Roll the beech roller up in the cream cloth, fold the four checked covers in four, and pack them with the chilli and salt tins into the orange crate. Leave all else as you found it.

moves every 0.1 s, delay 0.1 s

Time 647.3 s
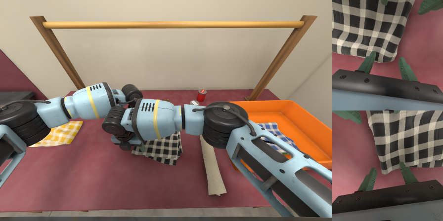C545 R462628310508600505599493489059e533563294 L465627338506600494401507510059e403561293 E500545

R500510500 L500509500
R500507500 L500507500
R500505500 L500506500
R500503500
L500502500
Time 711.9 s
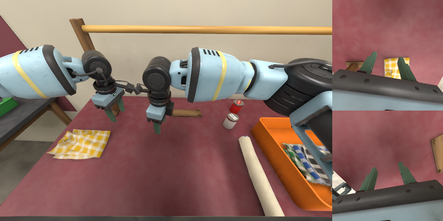C545 R492592317499600501529499596054e570537298 L444592332500600499472499404055e388536284 E500545

B506539521
B505539521
B505538521
B505537520
B506535519
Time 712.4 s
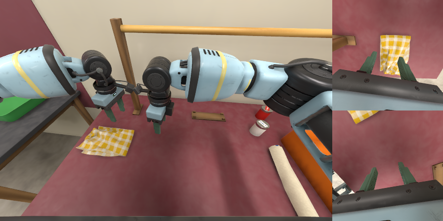C545 R492592317499600501529499596054e567537299 L444592332500600499472499404055e385536283 E500545

B505534518
B505532517
B504529516
B504527515
B504524513
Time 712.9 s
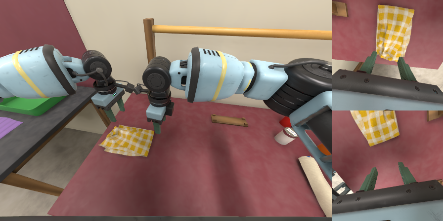C545 R492592317499600501529499596054e570537298 L444592332500600499472499404055e387536284 E500545

B503521511
B503518510
B502514508
B502511506
B501507504
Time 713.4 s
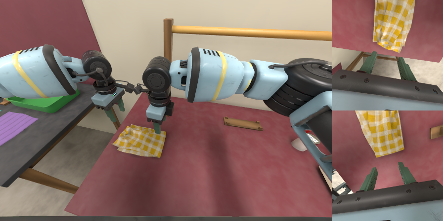C545 R492592317499600501529499596054e568537299 L444592332500600499472499404055e385536283 E500545

B501504502
hold
hold
hold
hold
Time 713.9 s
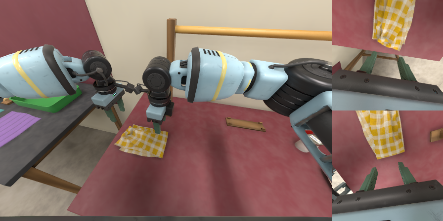C545 R492592317499600501529499596054e567537299 L444592332500600499472499404055e385536283 E500545

hold
R501508508499500501500 L504510502
R501517516498500502500 L508521504
R502525523498501503500 L511532506
R502529526497501504500 L513536506500501500497
R502530523497500504500 L511537505
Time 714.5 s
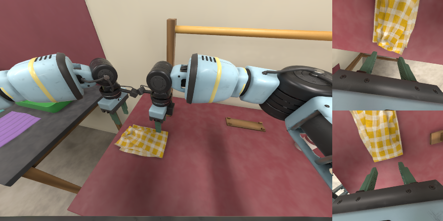C545 R492598323496600499529502596054e567542299 L447600333500600499472499404055e388540286 E500545

R501528518497500503500 L509534503
R501525512499500502500 L506531501
R501524508e498511500 L504528501
R501522506e497509500 L503526500
R501520505e499509499 L502523500
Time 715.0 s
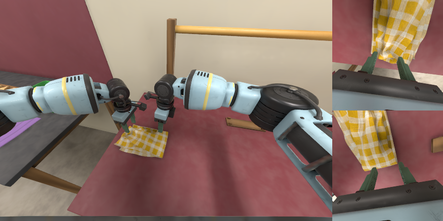C545 R493613332491599495529508595054e566552300 L451618335499600499471499404052e392549289 E500545

R501515502 L501518500
R500510501 L500512500
hold
L500501500
R500500500
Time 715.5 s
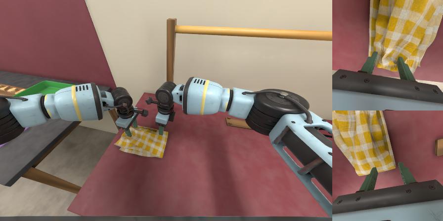C545 R494620333491600495529507595054e565555299 L452626335499600499471499404052e393553290 E500545

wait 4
R501500500
hold
hold
hold
R500503499499500500500 L500502499
R500506499 L501505499500500499500
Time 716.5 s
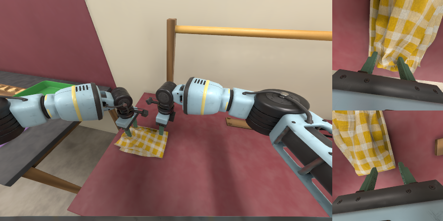C545 R494620333491600495529507595054e565556299 L452626335499600500471499404052e393553290 E500545

R500508499499499499500 L501508499500499499500
R501508499499499499500 L500509500
R501508499 L500508500
R501507500 L500506500e502499501
R500504500 L500504500
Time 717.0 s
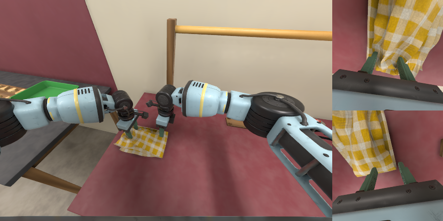C545 R494624333492599493528509595054e565558299 L452630335500600499472500404052e394555290 E500545

R499502500
hold
L500502500
hold
hold
L499501499500500500507
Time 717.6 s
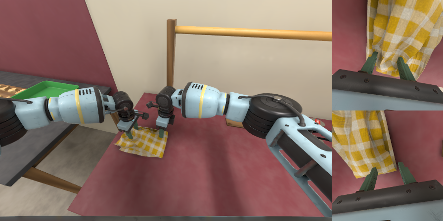C545 R494626333492599493529509595054e564559299 L452631335500600500472500404051e394555290 E500545

L499501497500500500513
L499501496
L499501496500500500519
L499501496
L499501497500500500517
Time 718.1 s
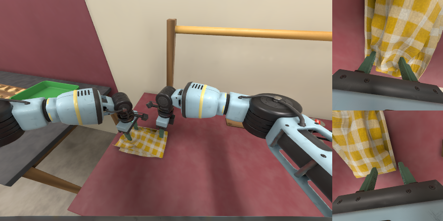C545 R494625333492599493529509595054e564559299 L452631333500600500472500404066e393554289 E500545

L499501497
L499501497500500500506
L499501497
L499501497
L499501498
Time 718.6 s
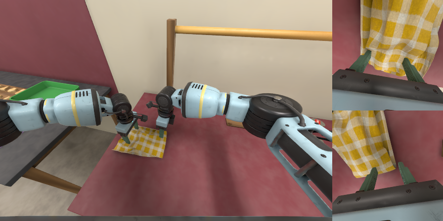C545 R494626333492599493529509595054e564559299 L451631332500600500472500404082e392554289 E500545

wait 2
L499501499500500500505
L499501498500500500510
L499501497
L499500497500500500506
L499501497
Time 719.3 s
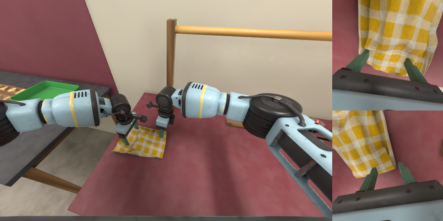C545 R494625333492599493529509595054e564559299 L451631331500600500472500404091e391554288 E500545

L499501498
hold
hold
hold
L500497500
R499499500 L500493500500500500497
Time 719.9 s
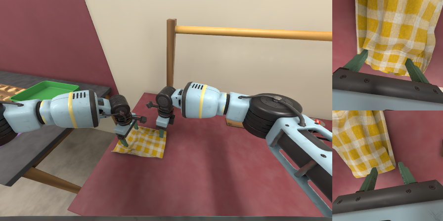C545 R494626333492599493529509595054e564559299 L450631330500600500472500404097e390554288 E500545

R497498500 L500490501
R496498499 L501488502499500499490
R497499499 L504488507497500499490
R497499499 L507490514495500499485
R497500500 L510492520494500499500
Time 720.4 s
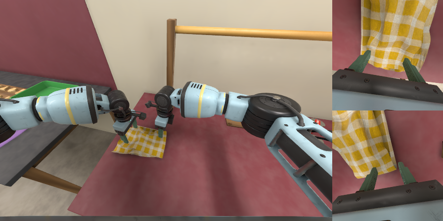C545 R493625333492599493529509595054e563558299 L451625332501600497472498404078e393552289 E500545

R497500500 L511494522494500499488
R498500500 L510498519496500499500
R498500501 L508502514499500499495
R498500501 L505504509
L503504506
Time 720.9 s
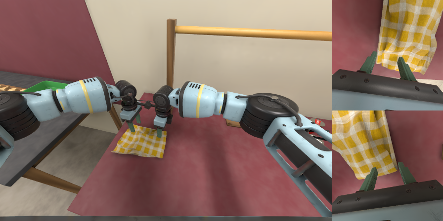C545 R491625333492599493528509595054e561558299 L456624341503599490472491405054e402554294 E500545

hold
hold
hold
R499504500 L499503500
R499508500 L498507501
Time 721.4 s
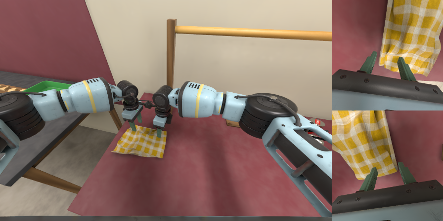C545 R491625333492599493529509595054e561558299 L457625342503599491472492404054e403554294 E500545

R499511500 L497511501
R500511501 L497512501
R500510501 L497511501
R500508500 L498509500
R499507499 L500506500
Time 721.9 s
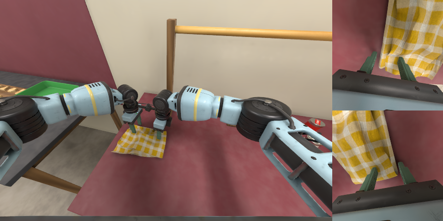C545 R491630333492599493529509595054e560561299 L455630343503599490472492404054e403557294 E500545

R500506500 L500505500
R500503500 L500503500
R500502500 L500503500
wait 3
R500502499 L499503498498500500500
R499502497499500500493 L499503497498500500494
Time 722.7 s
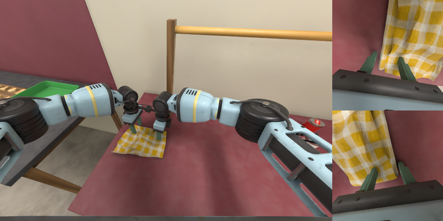C545 R491632333492599493529508595055e560563299 L455631343503600491472492404054e403558294 E500545

R499502496 L499503496497500501500
R499502495498500500490 L498503494497500501489
R499502494 L498503493497500501500
R498501494498500501493e500499501 L498503493497500501493
R498501494497500501500 L498503493496500501500
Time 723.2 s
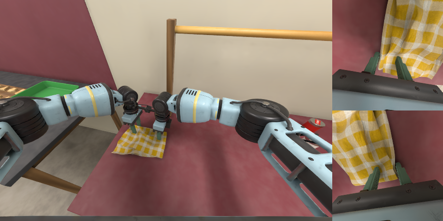C545 R490632332493599493529509595042e560563299 L455631342503599489472490405043e403558294 E500545

R498501495497500501494 L498503493496500501493
R498501495497500501500 L498503493496500501500
R498501495497500501493 L498503493495500501492
R498501495496500501500 L498503493495500501500
R499501495496500501493 L498502494495500501493
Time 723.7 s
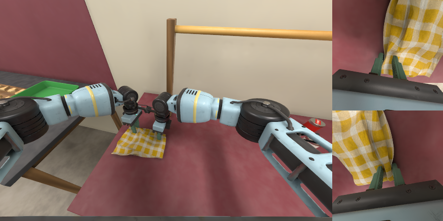C545 R490632330491599488528514595023e560562299 L454631340501599485472486405023e403558294 E500545

R499501495496500501500 L498502493
R499501496497500501492 L498502494498500501492
R498501497498500501492 L498502496499500501492
R499500498499500500494 L499501498499500500495
R499500499500500500494 L499500499499500500495
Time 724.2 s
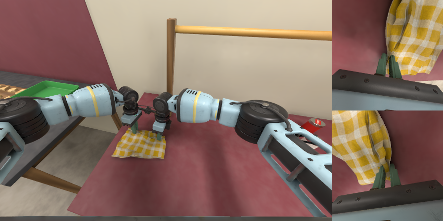C545 R489632328489598483528519594013e560564298 L454631338500598481472481406009e403558294 E500545

R500499500500500500494
hold
R500499501 L500501500
L500500500500500500490
hold
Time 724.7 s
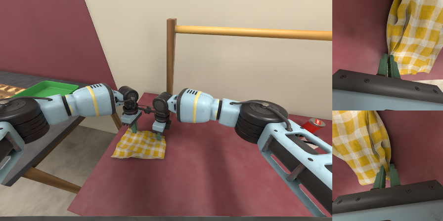C545 R489631327490598483528520594011e560564298 L454631337500598480472480406005e404558294 E500545

L499501500
hold
hold
R500498500 L499499500
R500496500 L499497499
R500493499 L499493499
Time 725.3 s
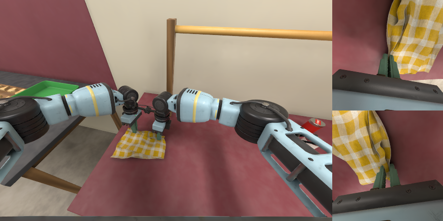C545 R489630327490598483528520594010e560563299 L454630337500598480472480406004e403557294 E500545

R500490498500500500495 L499490499
R499488498501500500495 L500488499501500499500
R499487498501500500495 L500487498502500499500e493489498
R499486497502500499500 L499486497503500499500
R499485496503500499500 L498484497503500499500
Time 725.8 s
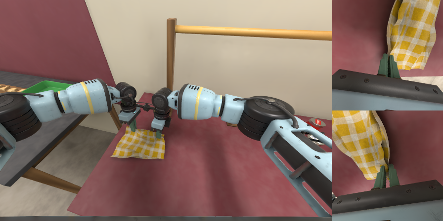C545 R489624326490598485528518594009e562559299 L453623336501598482472483406003e400553293 E500545

R499484495504500499500e504486501 L498483495503500499500
R499484495504500499500e504485501 L498483495504500499500
R499486495503499499500 L499486496503500499500
R499491496502499499500 L499491497502500499500
R500494499 L500495498
